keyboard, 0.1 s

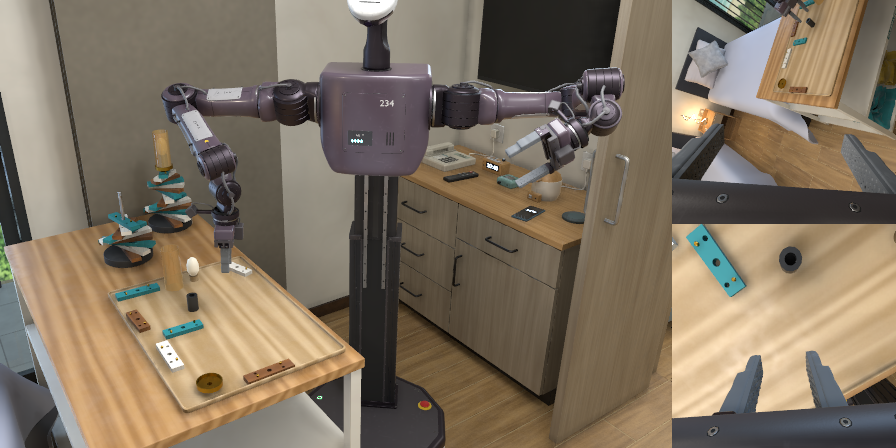R -291 799 1525, -6 100 -1, -5 1 100, 40. L 395 478 1362, -86 50 -10, 39 77 51, 110. Base. Camera 951, 0 41 91, 100 0 0

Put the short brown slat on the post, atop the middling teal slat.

R> d14 f6 s18 q3
